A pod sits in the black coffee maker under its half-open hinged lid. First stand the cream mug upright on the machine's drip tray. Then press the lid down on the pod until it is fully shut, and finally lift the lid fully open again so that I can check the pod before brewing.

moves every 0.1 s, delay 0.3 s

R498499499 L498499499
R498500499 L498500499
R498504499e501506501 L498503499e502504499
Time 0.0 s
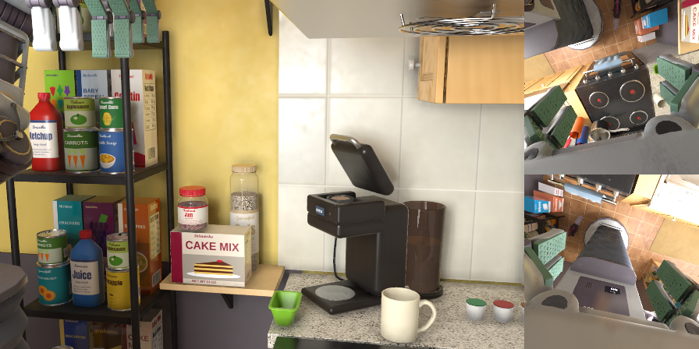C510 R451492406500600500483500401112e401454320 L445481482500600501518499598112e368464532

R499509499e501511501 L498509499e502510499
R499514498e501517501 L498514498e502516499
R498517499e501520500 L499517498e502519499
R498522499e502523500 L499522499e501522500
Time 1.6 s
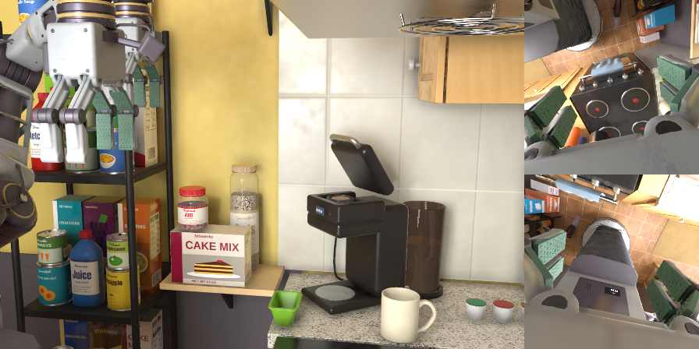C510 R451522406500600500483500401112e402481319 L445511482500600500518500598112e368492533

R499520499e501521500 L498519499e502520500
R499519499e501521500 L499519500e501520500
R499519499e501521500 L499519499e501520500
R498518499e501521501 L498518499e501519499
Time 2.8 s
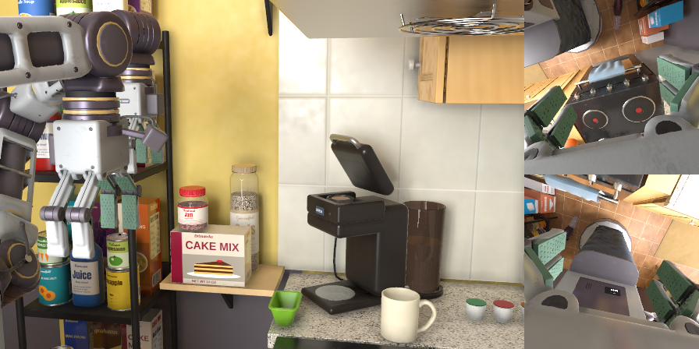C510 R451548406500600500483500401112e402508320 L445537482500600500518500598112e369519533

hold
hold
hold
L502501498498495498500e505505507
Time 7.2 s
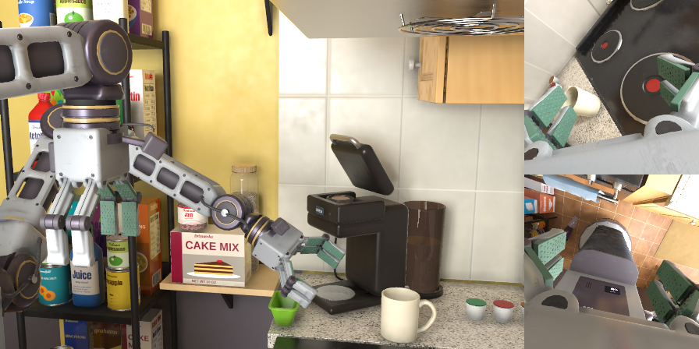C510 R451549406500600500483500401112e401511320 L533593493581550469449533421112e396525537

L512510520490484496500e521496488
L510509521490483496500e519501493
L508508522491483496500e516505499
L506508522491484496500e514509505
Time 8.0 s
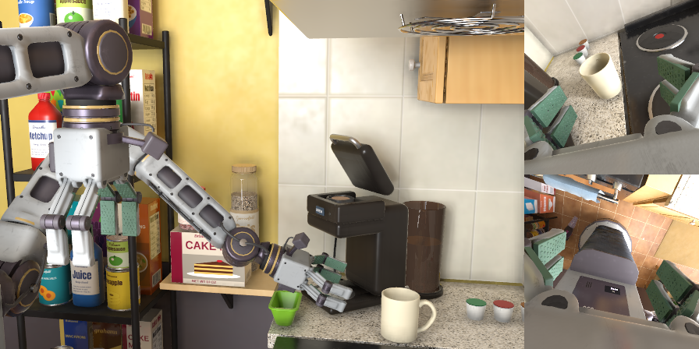C510 R451549406500600500483500401112e401511320 L544603511594535498495507400112e410523530

Le503504502
L498499499500500500500
hold
L499498499
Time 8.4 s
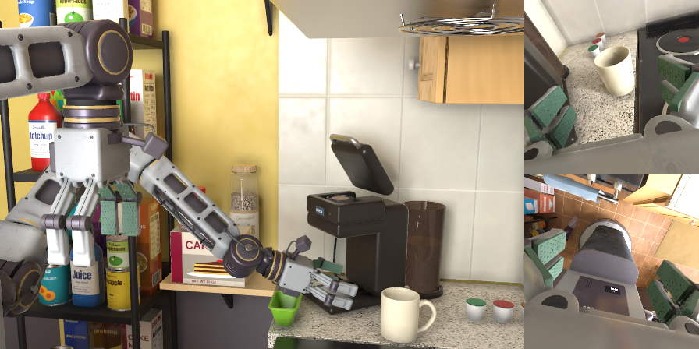C510 R451549406500600500483500401112e401511320 L546605517594532508509500400112e412527534

hold
hold
L498497499
L498495498
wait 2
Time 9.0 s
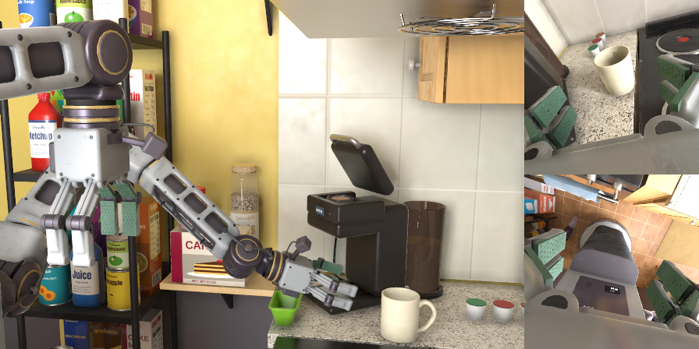C510 R451549406500600500483500401112e401512320 L546605516594532508508500400112e412528534

hold
L507503499500499500500e511507503
L516507499e519514505
L524511499500498501500e527515500
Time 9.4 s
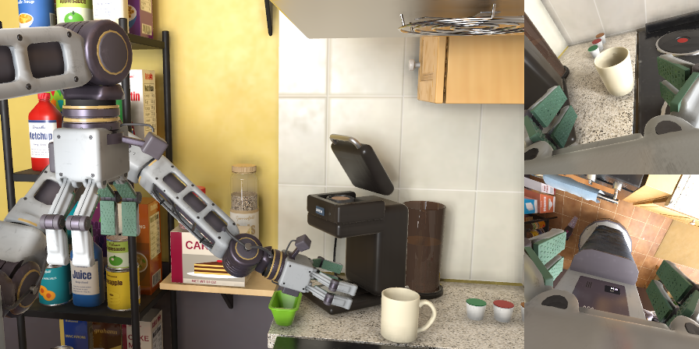C510 R451549406500600500483500401112e401512320 L546605516594532508508500400112e412527533

L528513499500498502500e532513493
L529513499500498501500e533512490
L527512499
L524511500500499500500
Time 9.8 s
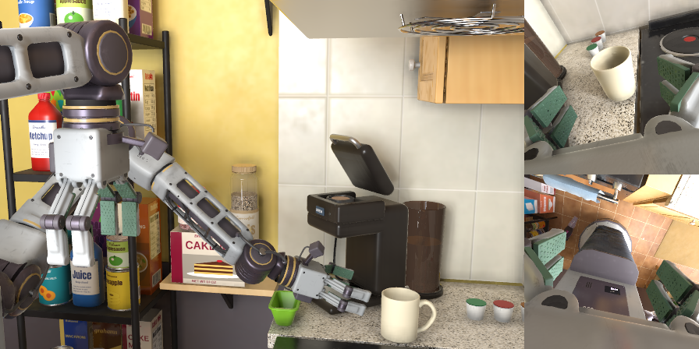C510 R451549406500600500483500401112e401511320 L554609516594533510511500401112e418531534

L521509501
L519508501
L517507501
L514506501
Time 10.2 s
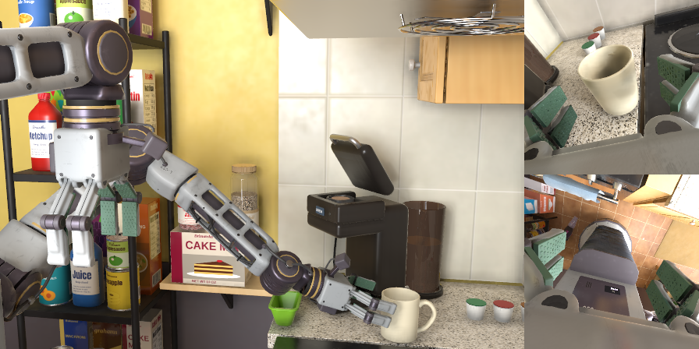C510 R451549406500600500483500401112e401511320 L566615516593534512513500401112e431536530

L511504501
L506501500
hold
hold
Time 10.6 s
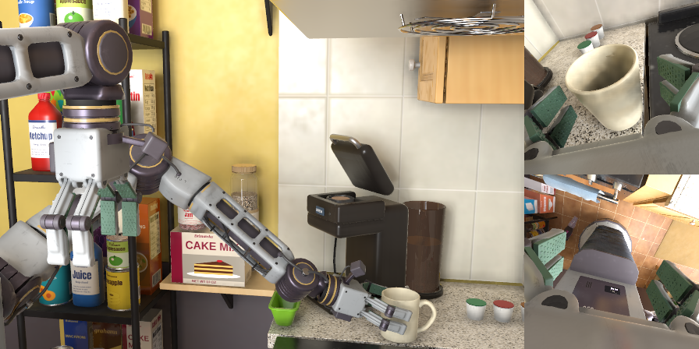C510 R451549406500600500483500401112e401511320 L574619517593534512513500401112e438541528

L498497500500500500460
L499498500500500500460
L499498499500500500460
L499498499500500500460
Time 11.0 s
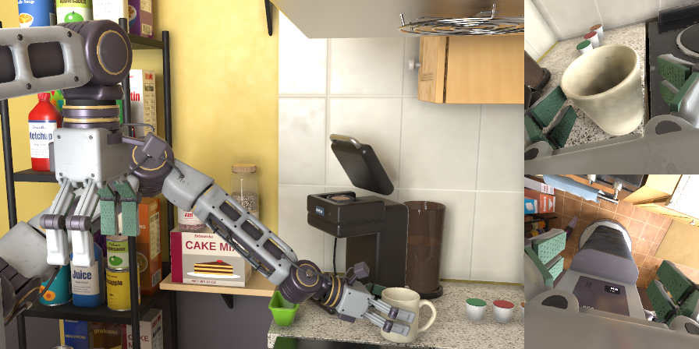C510 R451549406500600500483500401112e401511320 L575620517593534512513500401112e439542528

hold
hold
hold
hold
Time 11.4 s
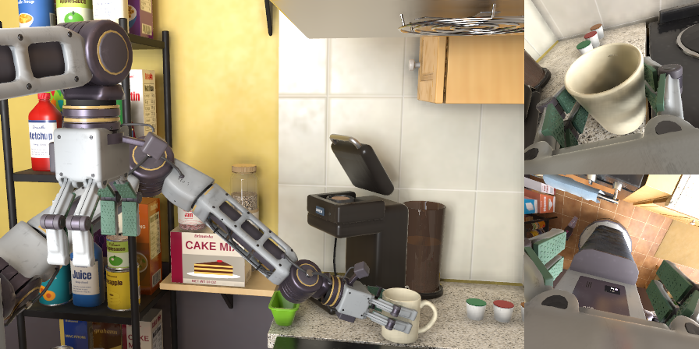C510 R451549406500600500483500401112e401511320 L575620517593534512513500401078e439542528

L497488500
L494478502e492491501
L487470507500499500500e483488506
L477470513500497500500e477485507
L468478519500495499500
L462488523501494499500
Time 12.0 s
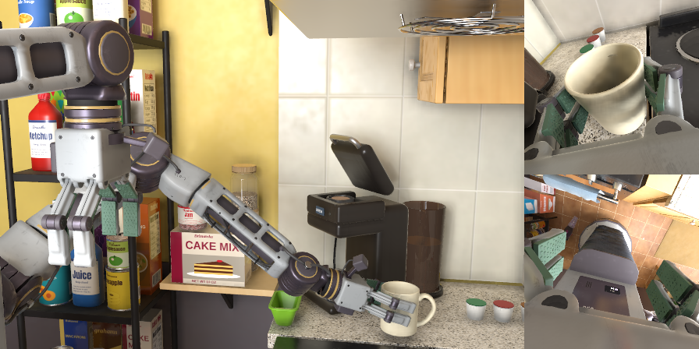C510 R451549406500600500483500401112e401511320 L573615518593535512513500401078e437540528

L462495524500494500500
L467496521500495500500
L475497516500496500500
L482497510500497500500
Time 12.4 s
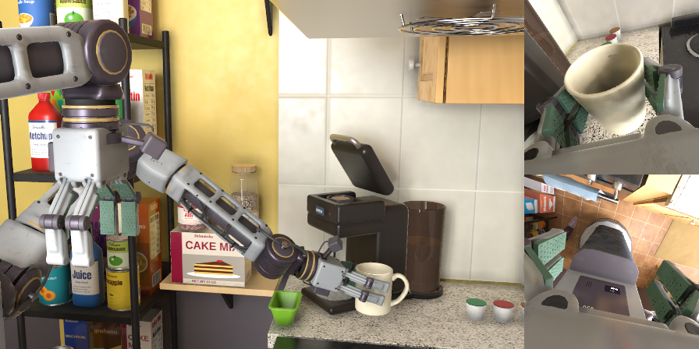C510 R451549406500600500483500401112e401511320 L560608527592534518519500402078e424534533

L490497505
hold
hold
hold
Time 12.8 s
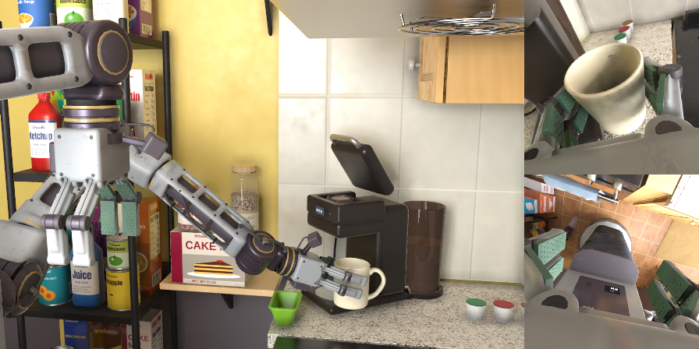C510 R451549406500600500483500401112e401512320 L550607533591535523524500403078e415531536

L496497508501496499500
L494498519501493499500
L492498528500490500500
L492498533500488500500e503502501
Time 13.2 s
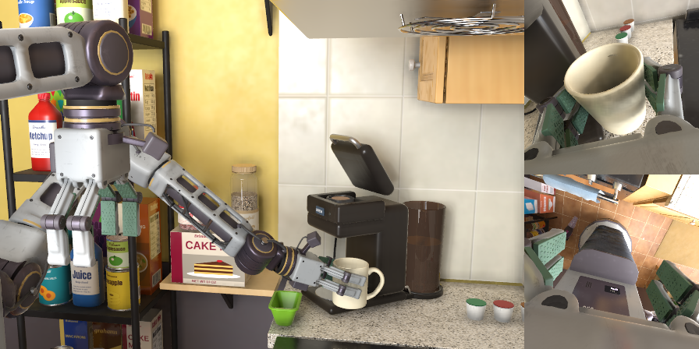C510 R451549406500600500483500401112e401512320 L550607534591535523525500403078e415531536

L491499534500488499500e501508507
L491500534500488499500e503507505
L492501532500489500500e505504501
L494502528501492500500e506504501
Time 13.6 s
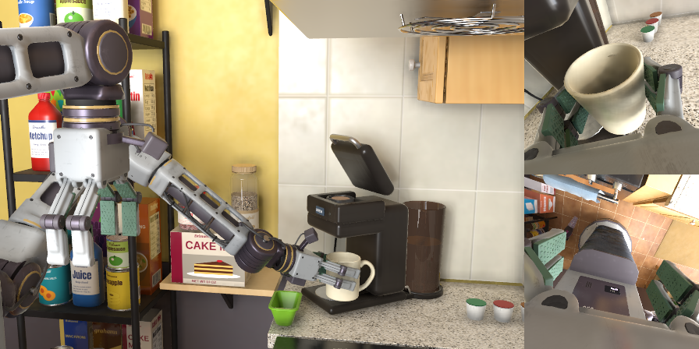C510 R451549406500600500483500401112e401511320 L548608547586535537540500408078e415530535

L495505521501496500500e505508504
L497507516500498500500
L498508508
L498506502
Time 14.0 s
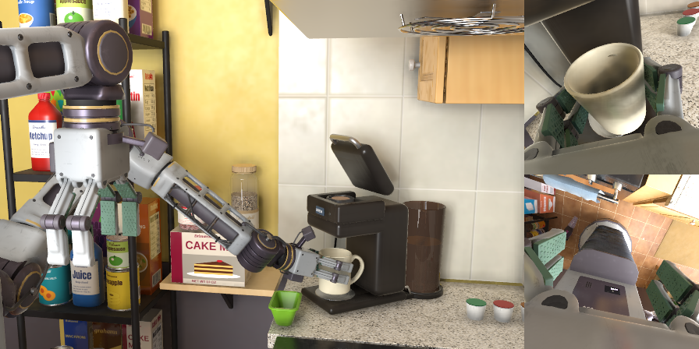C510 R451549406500600500483500401112e401511320 L545610560580534549552500415078e415532537

L498503499
L498500499500500500534
hold
L499499499
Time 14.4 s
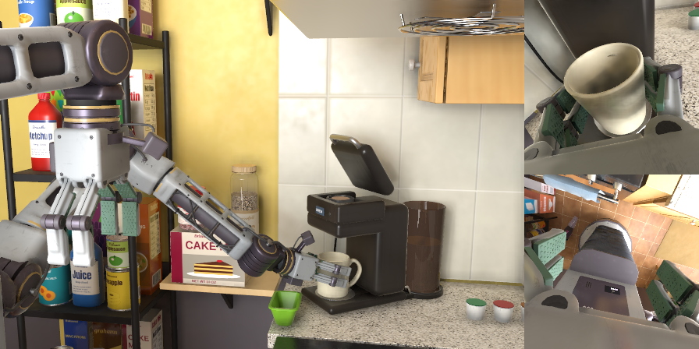C510 R451549406500600500483500401112e401511319 L545614564580534550553500415078e416535539

hold
hold
hold
hold
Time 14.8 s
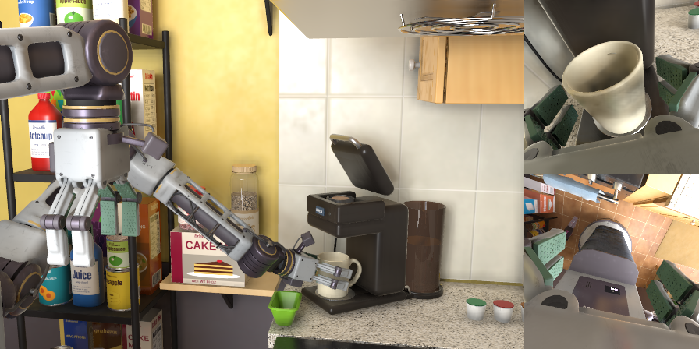C510 R451549406500600500483500401112e401511320 L545614564580535550553500415112e416536539

hold
L489495494
L479491487
L470487481
L465484477500500499460
L464479477498499498460
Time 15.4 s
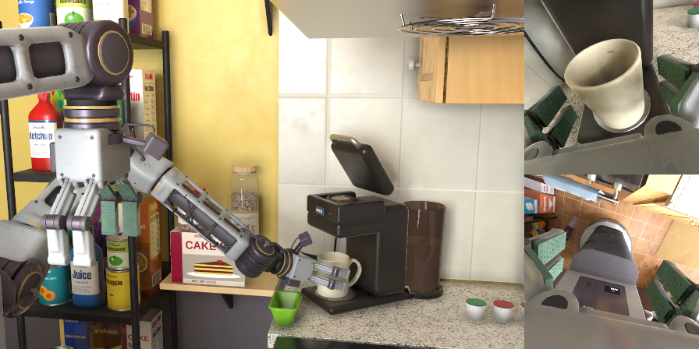C510 R451549406500600500483500401112e401511320 L542614562580535550553500415112e415535539

L467475479495497497460
L478468486490495495460e470492499
L490463494487493493460e471507511
L498461498485492491473e475517519
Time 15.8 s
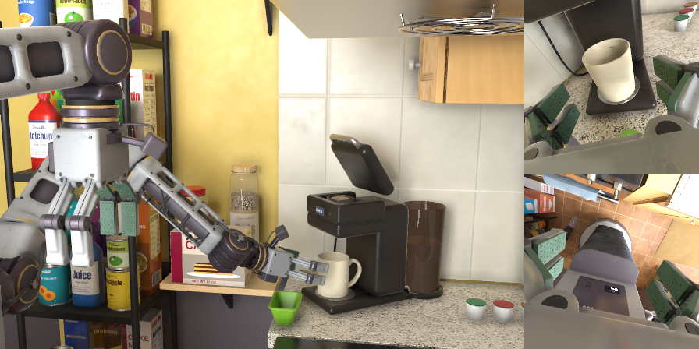C510 R451549406500600500483500401112e401511320 L528607553580534549553497415098e404527537

L500462500485492491500e481521519
L500462500485492491500e486514512
L500461499485492491500
L500460499485492490500
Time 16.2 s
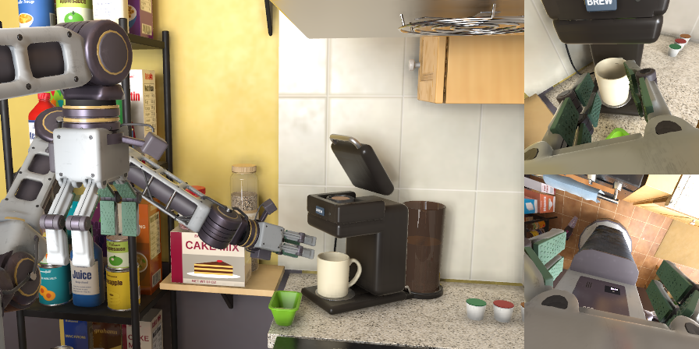C510 R451549406500600500483500401112e401511320 L524591551579535551560475424045e390528540

L500460499485492490500
L501462500485492491500
L502461501485492491500
L503462502486492491500
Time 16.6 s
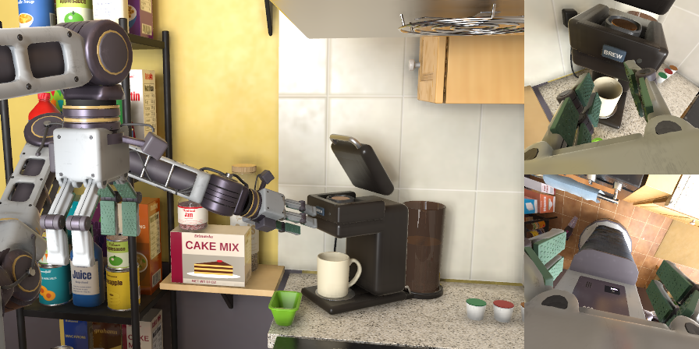C510 R451549406500600500483500401112e401512320 L525575551577536552563451440045e384531543

L503461501486493490500
L504461501486493490500
L505461502485492491500
L506462503485492491500e512496497
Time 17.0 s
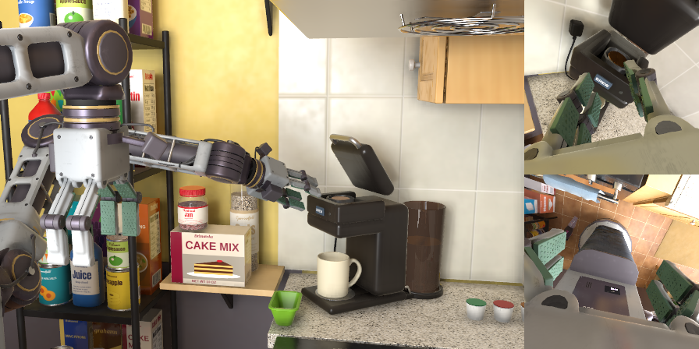C510 R451549406500600500483500401112e401511320 L526559552576538552561431461045e384532543

L506461503486492491500
L506461502486492490500
L507462503486492490500
L507464503487493491500
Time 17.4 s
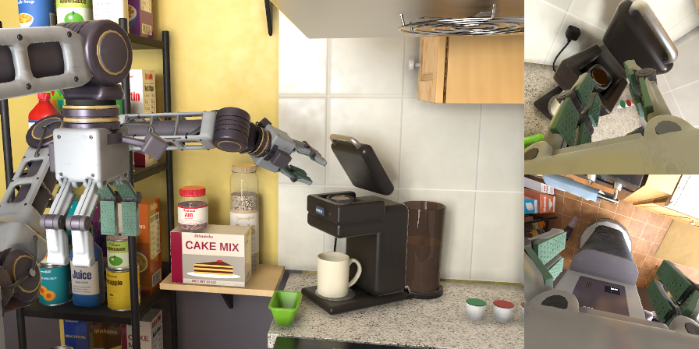C510 R451549406500600500483500401112e401511320 L529543553575540552554417485045e387532543

L506467503488494492500
L504475502491496494500
L502483501495497496500
L500490500498498498500
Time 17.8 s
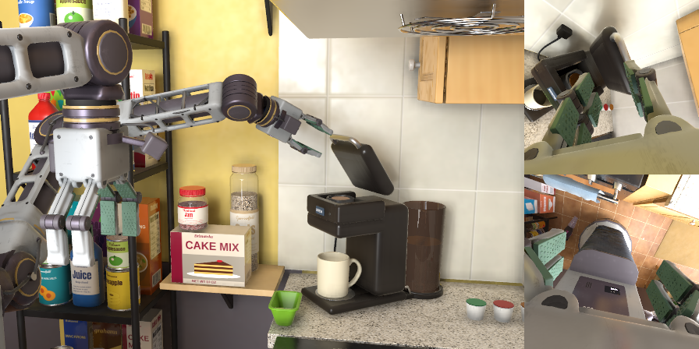C510 R451549406500600500483500401112e401511320 L533528555575542552543410509045e392529541

hold
L498498499500500499500
hold
hold
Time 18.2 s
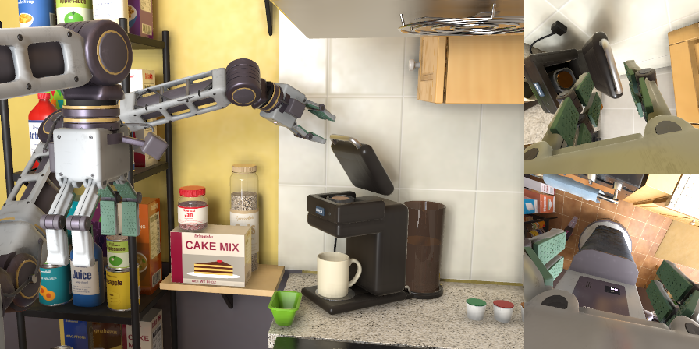C510 R451549406500600500483500401112e401511320 L534522555574542552539410518045e396528539

hold
hold
L505501503
L512505508500501500500
L516508512e515501498
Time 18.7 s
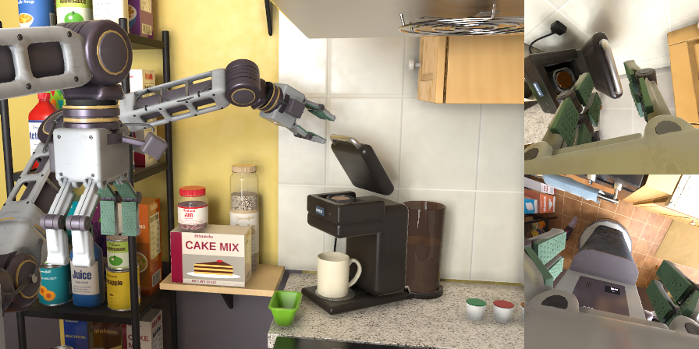C510 R451549406500600500483500401112e401511320 L534522556575542552538409518045e395528539

L517508513
L514506510
L510505507
L508503506
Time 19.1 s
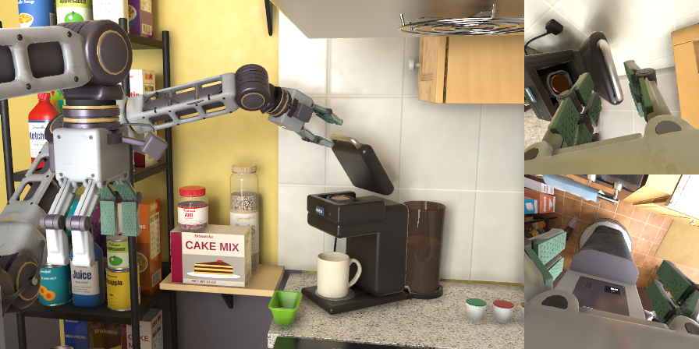C510 R451549406500600500483500401112e401511320 L540526560575542551539410518045e399528539

L507503505
hold
hold
L498497499
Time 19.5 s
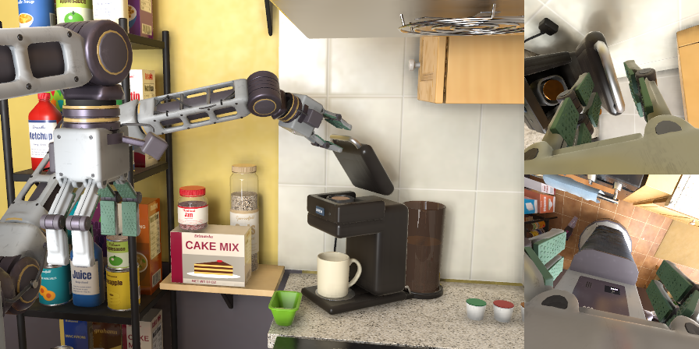C510 R451549406500600500483500401112e401511320 L546528564575542551539409518045e404529538

L498497499500500500460
L499498499500500500460
L499498499501500500460
L498498499501500500468
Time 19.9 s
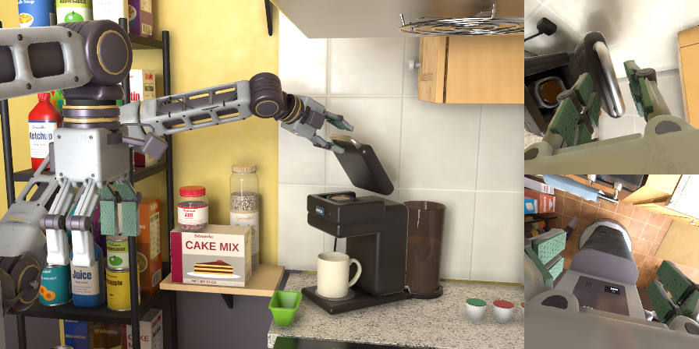C510 R451549406500600500483500401112e401511320 L546529564575542551538409518045e405529538

hold
hold
hold
hold
hold
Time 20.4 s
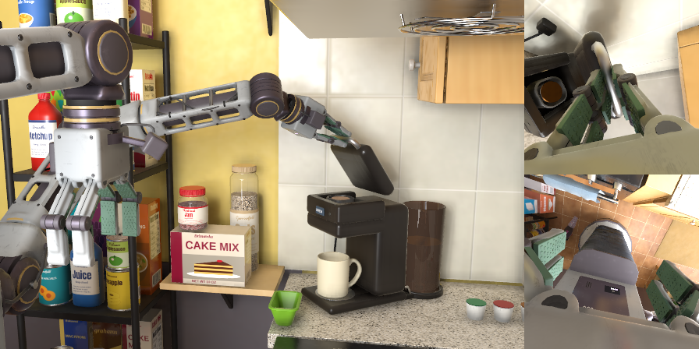C510 R451549406500600500483500401112e401511320 L546529564575542551538409518014e405529538

hold
hold
L497498499
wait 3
Le501493493
Le499485487
L497497499e499483484
Le499483483
L497497499501500500500e500483482
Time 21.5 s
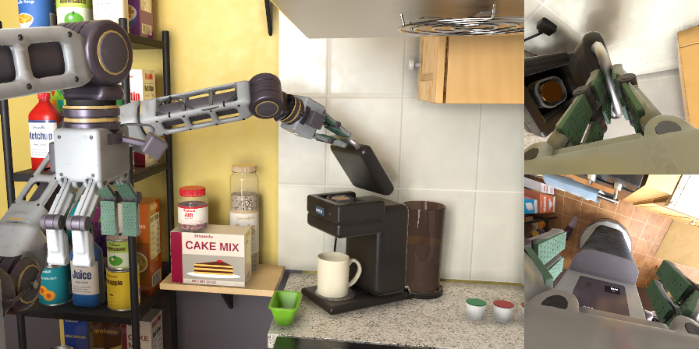C510 R451549406500600500483500401112e401511320 L546529564575542551538409518014e404528538

L497496499e501484481
Le502485481
L497496500e503485481
Le503489486
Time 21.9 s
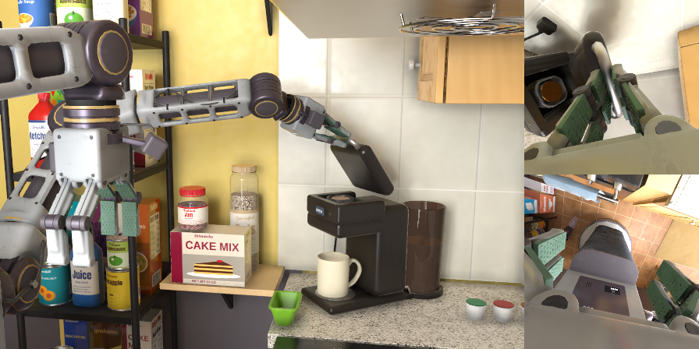C510 R451549406500600500483500401112e401511320 L546529564575542550538409518014e403521531

hold
hold
L490502497501500499500e494502504
L482509493502500498500e485505510
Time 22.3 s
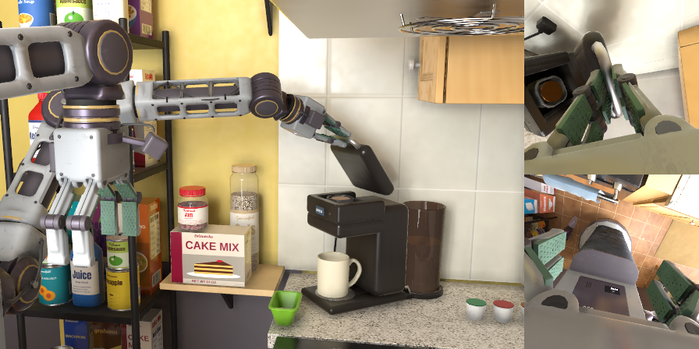C510 R451549406500600500483500401112e401511320 L547530564575542550539410518014e402516525

L476517490502500498500e478510517
L474523490501500498500e477516524
L475529490501500498500e480522528
L478532491501500498500e484528530
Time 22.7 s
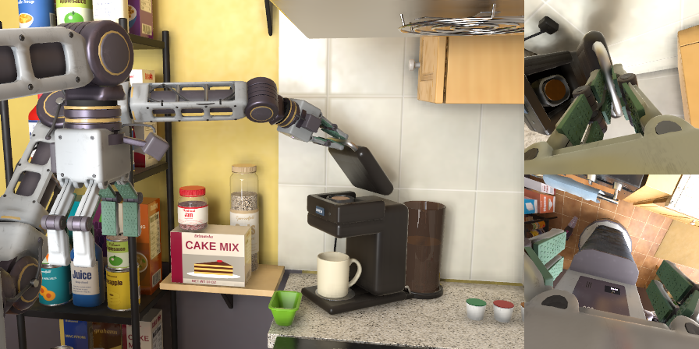C510 R451549406500600500483500401112e401511320 L544532562576540551536408517014e398516526

L481535492502499498500e489534531
L485536493502499498500e493530526
L489534495502500498500
L492530497501500498500
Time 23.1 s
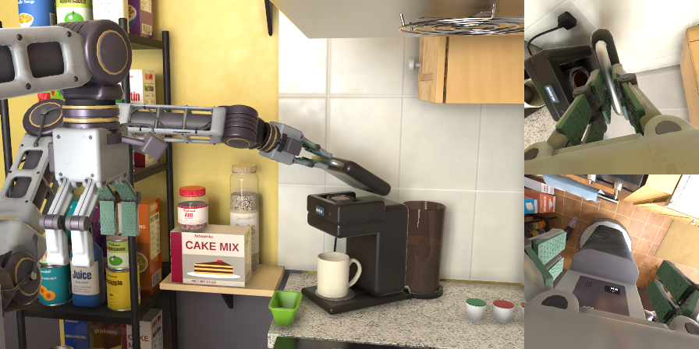C510 R451549406500600500483500401112e401511320 L534543558578535551532406515014e387525538

L495524498
L497517499501500500500
L498512499501500500500
L498509499
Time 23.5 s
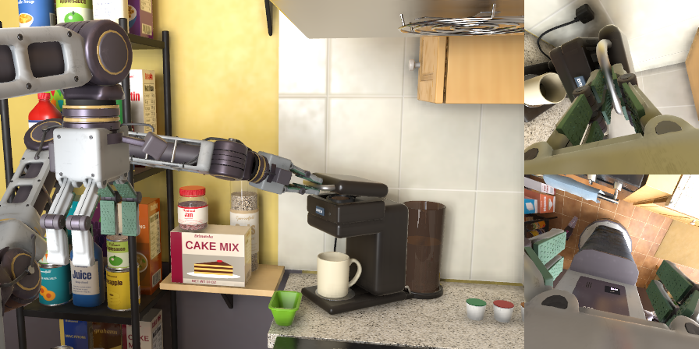C510 R451549406500600500483500401112e401511320 L529558556580530552527405513014e384535546

L498508499
hold
hold
L499496501
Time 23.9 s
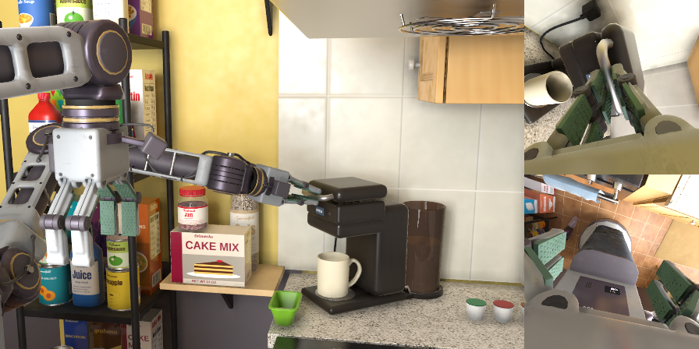C510 R451549406500600500483500401112e401511320 L529563556580528553525404512014e384537547

L501483502499500504500
L505464504499500504500
L511451507499500503500e512482487
L517450509499499503500
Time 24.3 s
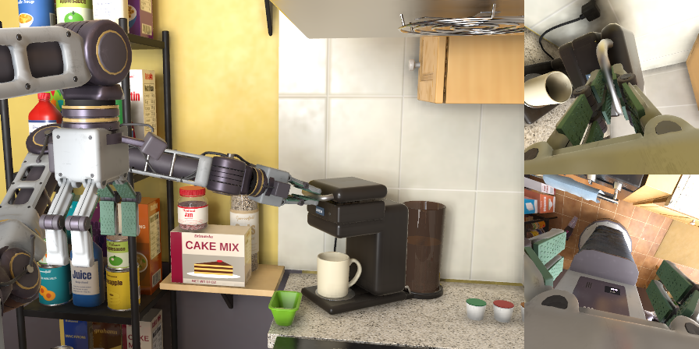C510 R451549406500600500483500401112e402511320 L529562556580528553526404512014e384537547

L521453511499499503500
L526457514499500503500
L529462515499500503500
L530469515500500502500
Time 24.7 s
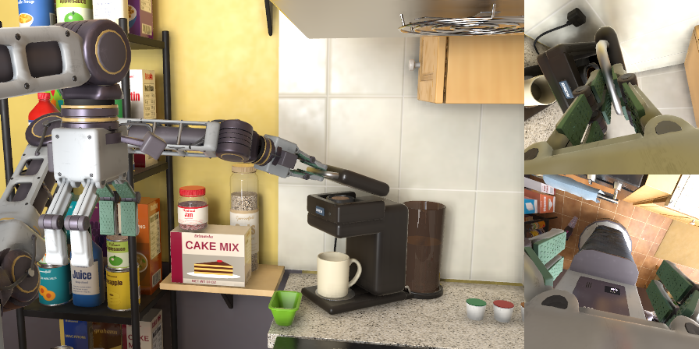C510 R451549405500600500483500401112e402511320 L533546558578535552532406515014e388530542

L530474515500500502500
L529479515500500502500e539495480
L528483514e539497479
L527486513501500501500e539503481
